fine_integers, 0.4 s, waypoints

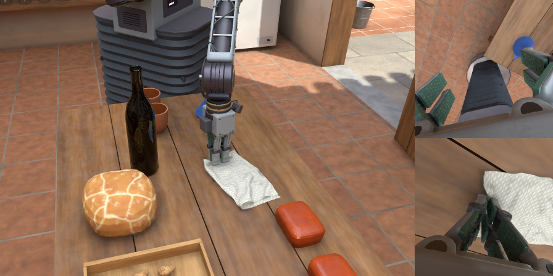R 556 -514 19, 6 -5 -100, 83 -55 8, 5. L 500 -89 379, 0 0 -100, 0 -100 0, 112. Camera 962 -1334 703, -39 73 -56, 88 48 1
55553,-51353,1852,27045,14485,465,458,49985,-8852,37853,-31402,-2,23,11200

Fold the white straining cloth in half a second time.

56716,-52207,4045,27062,14476,435,631,50074,-8920,37815,-31407,-3,15,11200
